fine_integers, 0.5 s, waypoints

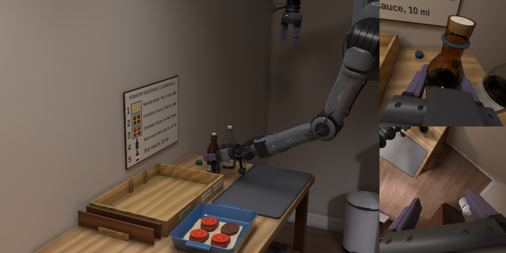R 446 -300 565, 6 2 -100, 71 -70 3, 94. L 659 65 83, 91 -23 -34, -24 -97 0, 60. Base. Camera -175 1927 790, 43 -86 -27, -89 -45 0
44593,-30014,56455,28954,12124,1044,9400,65852,6502,8335,24414,-2986,17146,6022,0,0,0

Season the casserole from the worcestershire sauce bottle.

44593,-30014,56457,28954,12120,1039,9400,62777,7203,11447,24520,-3040,17068,5046,13,4,0
